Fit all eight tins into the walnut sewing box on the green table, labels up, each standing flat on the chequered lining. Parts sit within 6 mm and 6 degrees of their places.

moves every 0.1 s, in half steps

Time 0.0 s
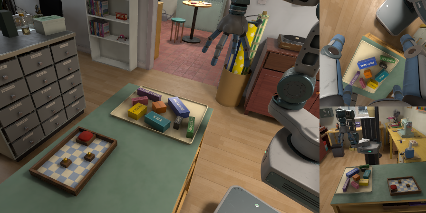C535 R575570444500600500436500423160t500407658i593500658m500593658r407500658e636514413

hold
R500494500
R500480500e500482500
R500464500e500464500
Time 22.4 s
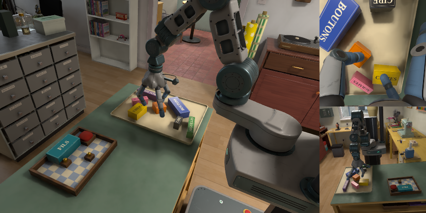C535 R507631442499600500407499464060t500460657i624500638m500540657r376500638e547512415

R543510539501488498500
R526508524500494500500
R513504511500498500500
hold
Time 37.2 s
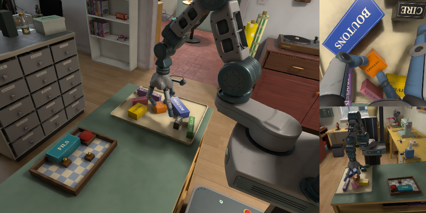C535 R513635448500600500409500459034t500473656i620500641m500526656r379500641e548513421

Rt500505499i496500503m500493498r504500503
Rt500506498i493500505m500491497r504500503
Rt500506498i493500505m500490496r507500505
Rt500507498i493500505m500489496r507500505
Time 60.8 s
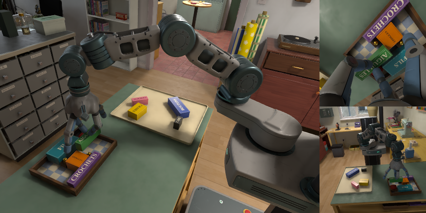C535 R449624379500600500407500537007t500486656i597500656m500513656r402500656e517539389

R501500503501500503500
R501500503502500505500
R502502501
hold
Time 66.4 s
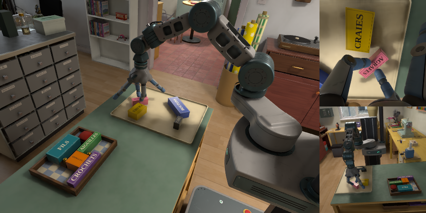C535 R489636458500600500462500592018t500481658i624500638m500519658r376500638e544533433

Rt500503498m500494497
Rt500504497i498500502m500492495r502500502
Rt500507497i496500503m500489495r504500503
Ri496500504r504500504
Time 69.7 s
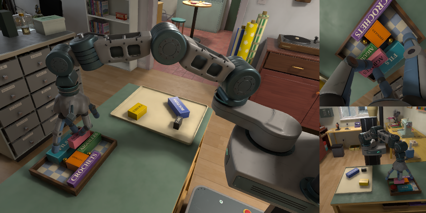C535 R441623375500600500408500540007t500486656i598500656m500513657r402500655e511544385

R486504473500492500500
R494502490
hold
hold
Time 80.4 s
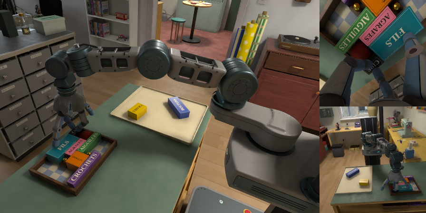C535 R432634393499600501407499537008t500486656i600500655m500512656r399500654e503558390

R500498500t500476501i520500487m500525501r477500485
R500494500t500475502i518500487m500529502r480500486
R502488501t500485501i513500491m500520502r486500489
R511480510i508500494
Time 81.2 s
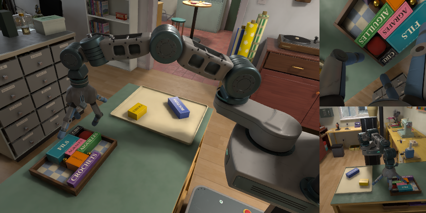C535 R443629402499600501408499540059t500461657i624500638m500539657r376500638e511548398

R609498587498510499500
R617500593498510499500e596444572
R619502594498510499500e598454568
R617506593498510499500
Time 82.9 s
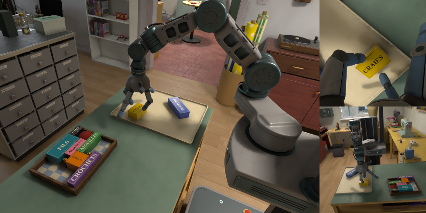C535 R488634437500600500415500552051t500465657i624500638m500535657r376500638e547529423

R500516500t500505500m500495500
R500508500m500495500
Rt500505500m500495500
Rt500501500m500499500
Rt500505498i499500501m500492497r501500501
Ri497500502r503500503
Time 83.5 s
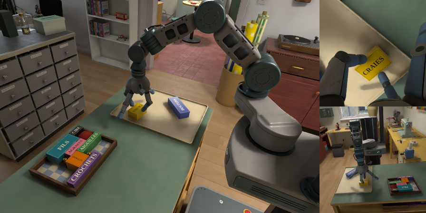C535 R488636437500600500415500552044t500469658i624500638m500532658r376500638e546530423

Rt500506498i496500503m500491497r504500503
Ri496500504m500492497r504500503
Rt500504499i494500505m500493498r504500503
Rt500504499i494500505m500493498r507500505
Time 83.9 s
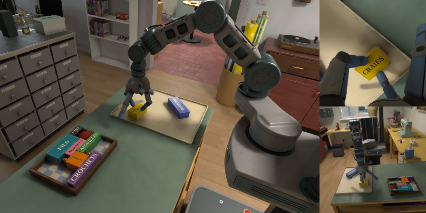C535 R488635437500600500415500552034t500473656i619500642m500526656r381500642e546530423

Rm500492497
Rt500505498i495500504m500491496r506500504
Rt500506498i495500504m500489496r505500504
R500500500t500507497i495500503m500488495r504500503
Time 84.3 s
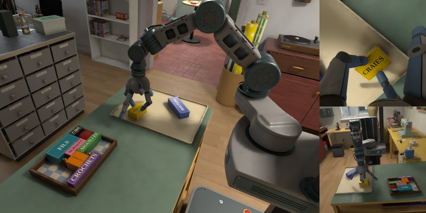C535 R488635437500600500415500552034t500473656i613500647m500526656r387500647e546530423

R500496500t500508497i498500501m500487495r505500503
R500486500m500486494r507500504
R500472500t500509496i496500502m500485493r507500504
R497460492t500510495i494500504m500483492
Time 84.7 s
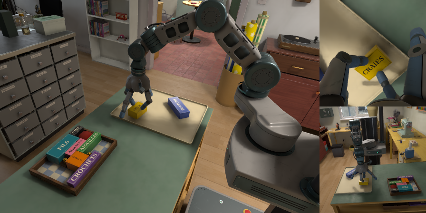C535 R488633437500600500415500552034t500473656i610500649m500526656r394500651e547529423

R491454482t500511495i493500504r505500503
R481454462500496500500t500512495i493500504m500481491r505500503
R473458442500494500500
R461468416500492500500i495500503r504500502e481500462
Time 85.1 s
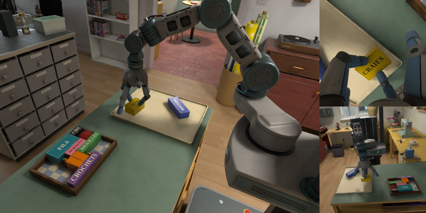C535 R484623430499600500413499550034t500473656i602500654m500526656r399500654e548525419

R449484395500492500500
R443496381500490500500
R441502375501490498500
R442502376500490500500
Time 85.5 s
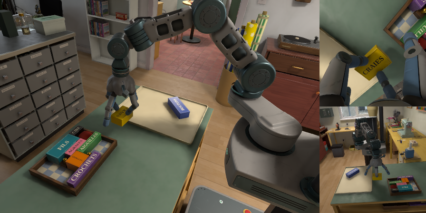C535 R473621406500600500410500544034t500473656i599500656m500526656r402500655e539527407

R445504380498490499500
R450506393499490502500
R458508413499492502500e465526454
R471506437499494502500
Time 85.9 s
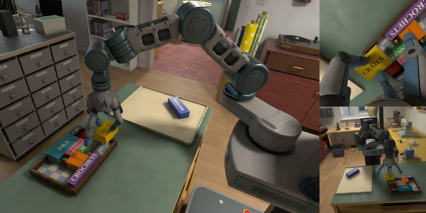C535 R462623384500600500408500538034t500473656i599500656m500526656r402500655e529532395

R484504461500496500500
R490502480
hold
R499500502499500502500
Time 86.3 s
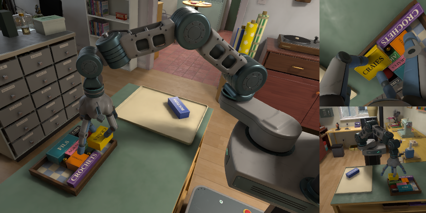C535 R460623378500600500407500536034t500473656i599500656m500526656r402500655e526534392

hold
hold
R500502500
R500506500502500501500
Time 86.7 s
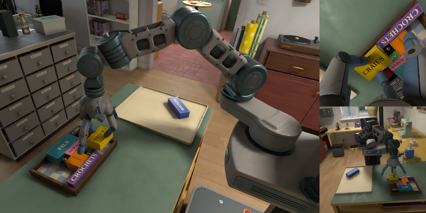C535 R460624378499600500407499536034t500473656i599500656m500526656r402500655e526534392

R500512500
R501518498
R500524500
R500528500
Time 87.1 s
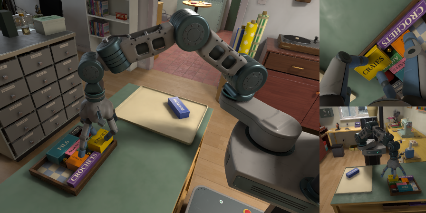C535 R460628378499600501407499536034t500473656i599500656m500526656r402500655e526535392

R500530500
R500528500
R499520502
R497512501
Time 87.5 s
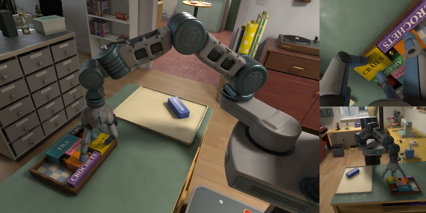C535 R459633378499600501407499536034t500473656i599500656m500526656r402500655e524537391

hold
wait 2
Rt500511495i501500499m500482491
R502498501t500506497i507500496m500489494r494500497
Rt500496500i514500492m500502499r483500490
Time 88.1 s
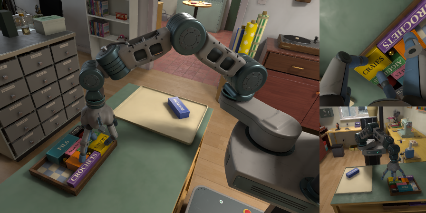C535 R459634378499600501407499536034t500473656i600500655m500526656r401500655e524538391

R500498500t500489501i517500489m500512501r481500488
R500494500t500488502i514500490m500514502
R502488501i509500493r488500491
R509480509500498500500i507500494m500506501r492500493
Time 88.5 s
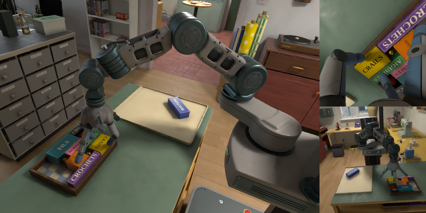C535 R460632378499600501407499536056t500462657i617500644m500537657r382500643e524537391

R520476519500494500500t500499500i506500495r493500495
R538482536500490500500i505500495
R555492551500484500500
R577496571498478499500e565468549
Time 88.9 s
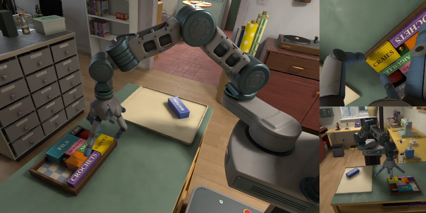C535 R467629385499600501404498529059t500461657i623500639m500539657r376500638e531532396

R592498585499474497500e576466555
R599498593501472498500e583466554
R599500593501472498500
R599500593499472497500
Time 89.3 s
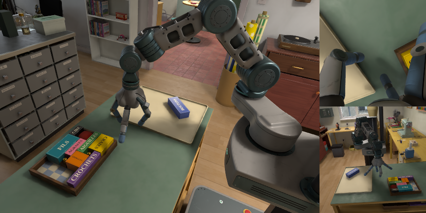C535 R486629404499600501401499510059t500461657i624500638m500539657r376500638e548524407

R599500593499472497500
R597500592499472497500
R597500592501472498500
R597500594501472498500
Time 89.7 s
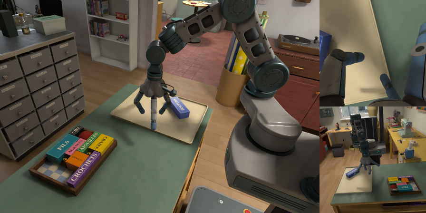C535 R507629423499600500401499489059t500461657i624500638m500539657r376500638e564519416

R599502593501472498500
R597506589498474499500e569492536
R592510585498474499500e564496533
R578510574501478498500e547502527
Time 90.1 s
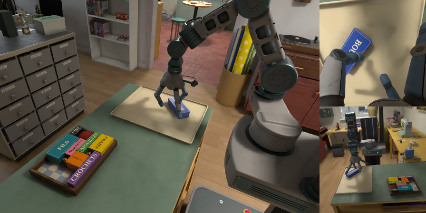C535 R527630442499600499405499470059t500461657i624500638m500539657r376500638e578516424

R559512558501482498500
R538510536501488498500
R524508523
R511504510500498500500
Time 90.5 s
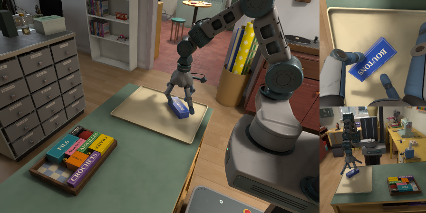C535 R537632451500600500408500461059t500461657i624500638m500539657r376500638e583517427

hold
R500500500
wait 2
R500510500t500505500m500495500
R500520500
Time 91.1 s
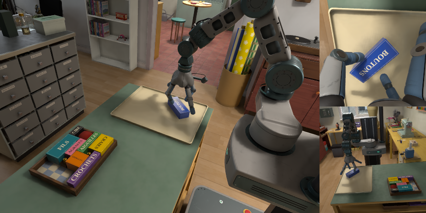C535 R537633451500600499408500461058t500461657i624500638m500539657r376500638e583517428

R498520499503500499500
R498512499t500504500m500495500
Rt500504500m500495500
Rt500504500
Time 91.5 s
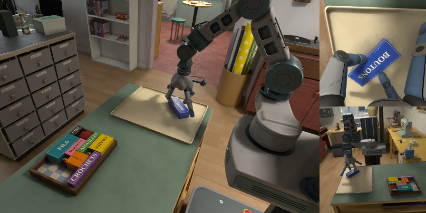C535 R537636451500600501408501461046t500468657i624500638m500532657r376500638e581518428

Rt500505500m500501500
Rt500505498i499500501m500492497r501500501
Ri498500502r503500503
Rt500504498i496500503m500489496r504500503
Rt500503499i496500503m500492498r504500503
Rt500503499i496500503m500494498r504500503
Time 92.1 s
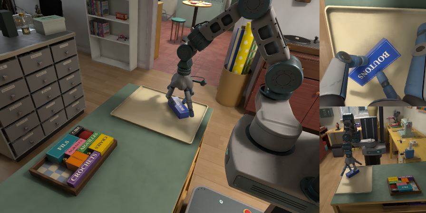C535 R537636451500600501408500461034t500473656i620500642m500526655r380500641e581518428

Ri493500505m500494498r507500505
Rt500504499m500493498
Rt500505498i494500504m500492497r506500504
Rt500506498i495500503m500490496r505500503
R500498500t500507498i496500503m500489496r504500503
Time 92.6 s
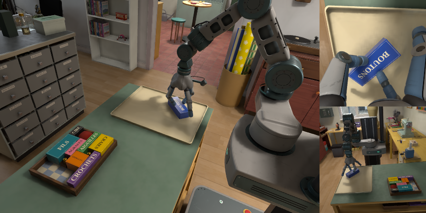C535 R537635451500600501408500461034t500473656i613500646m500526656r387500646e581518428

R500492500t500507497i497500503m500488495
R500478500t500508497i497500502m500487495r503500502
R498464499t500509496i494500504m500486493r505500503
R491456491500498500500t500510496i493500504m500484493r506500504
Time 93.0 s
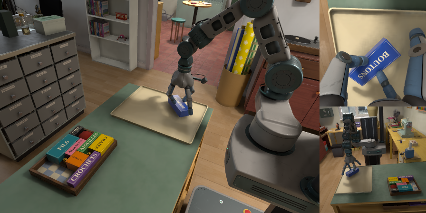C535 R537631451500600501408500461034t500473656i609500650m500526656r391500649e583516427

R480452481500496500500i493500504m500483492
R462456464500492500500t500511495i493500504m500482491r505500503
R445464449500488500500i494500503r507500504
R423478429498484499500
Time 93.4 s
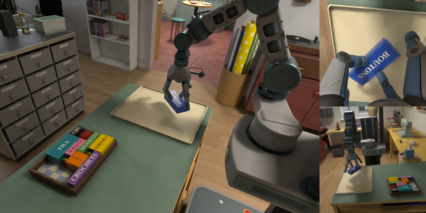C535 R530623444500600501410500456034t500473656i601500654m500526656r397500653e583513423

R411490414498482499500
R403498408500480500500e434518470
R402500405500478500500
R403500406500478500500i498500501r502500501
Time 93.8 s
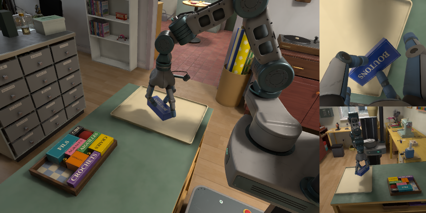C535 R510621426501600500417501444034t500473656i599500655m500526656r401500655e569516417

R403500408499480502500
R403500408499480502500
R403500408499480502500
R403500408500480500500
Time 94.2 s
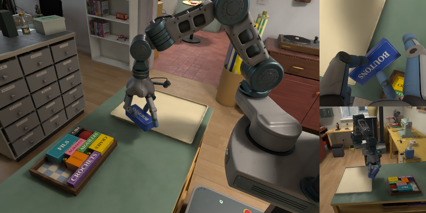C535 R490621406500600500427500432034t500473656i597500656m500526656r403500656e552521409

R403500408500480500500
R403498406499478502500e420542450
R403500406501478503500e424548445
R404500409501480503500
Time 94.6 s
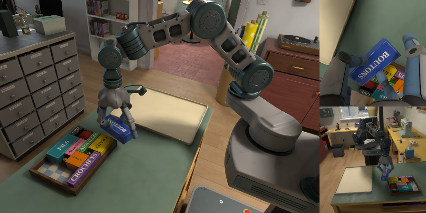C535 R470621387501600500438501421034t500473656i597500656m500526656r403500656e535529398

R403500408499480502500
R403500406499478502500
R403502406499480502500
R404504409499480502500
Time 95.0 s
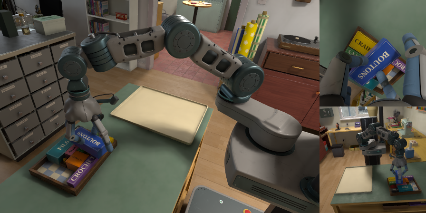C535 R449621368501600500450500413034t500473656i597500656m500526656r403500656e517540384

R409506413501480503500
R423506425501484503500
R440504440501488503500
R458504462499492502500
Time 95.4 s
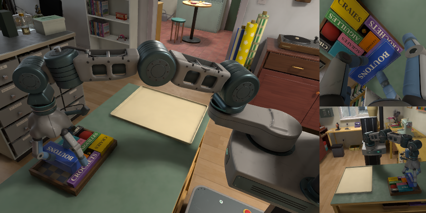C535 R433623352501600500461501408034t500473656i597500656m500526656r403500656e503553368

R475504479499494502500
R488502492
hold
hold
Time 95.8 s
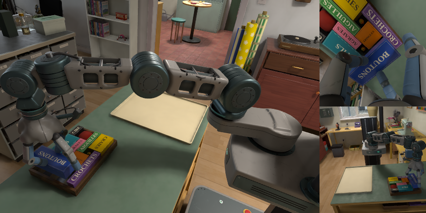C535 R430624349500600500464500407034t500473656i597500656m500526656r403500656e500558364

R500498500
hold
R500500500
R500504500501500503500
R500510500
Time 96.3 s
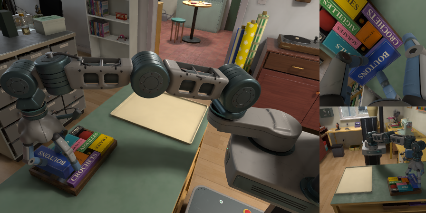C535 R430624349500600500463500407034t500473656i597500656m500526656r403500656e501557364

R502514501
R502522501
R500528500
R500530500
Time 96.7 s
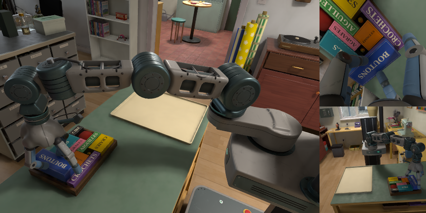C535 R430628349499600500464500407034t500473656i597500656m500526656r403500656e501558364

R500528500
R500522500
R500516500
R500510500
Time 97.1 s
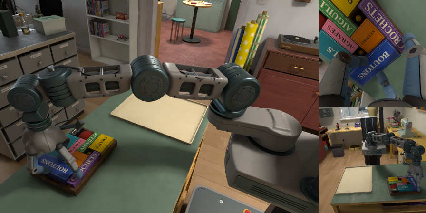C535 R430633349499600500464500407034t500473656i597500656m500526656r403500656e500560364

hold
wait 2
R500498500t500509496i503500499m500485493r497500499
R500496500t500498499i513500493m500499498r487500493
Rt500485501i519500488m500515501r481500488
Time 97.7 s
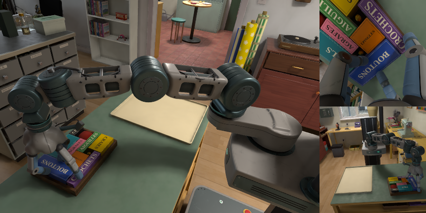C535 R430634349499600500464500407034t500473656i600500655m500526656r399500655e500561364

Rt500481502i522500485m500521502r482500488
R500494500t500483502i516500488r486500490e500504500
R502486501t500492501i511500492r489500491e501500503
R506472501
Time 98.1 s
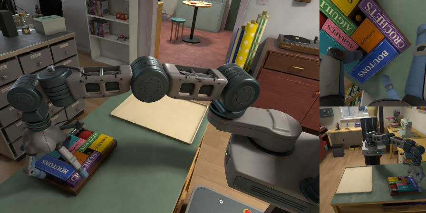C535 R430632349499600500464500407072t500454658i622500640m500545657r380500642e501561364

R511454501
R523438502
R533428505
R545426509499500497500
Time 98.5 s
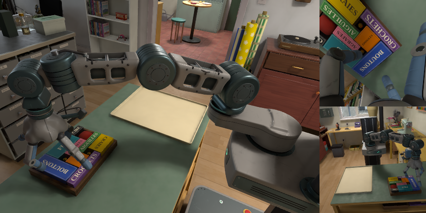C535 R434621349499600500464500407074t500454658i624500638m500546658r376500638e505551367

R550432507
R548446506e538456527
R540458504
R525476503
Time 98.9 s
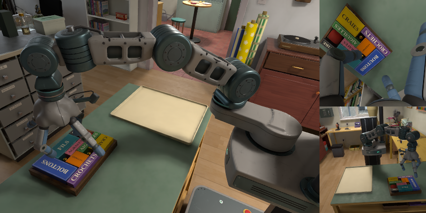C535 R444609351499600500464500407074t500454658i624500638m500546658r376500638e513541373

hold
hold
hold
hold
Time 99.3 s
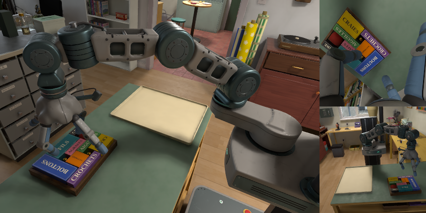C535 R445608351500600500464500407074t500454658i624500638m500546658r376500638e513540373

hold
hold
hold
hold
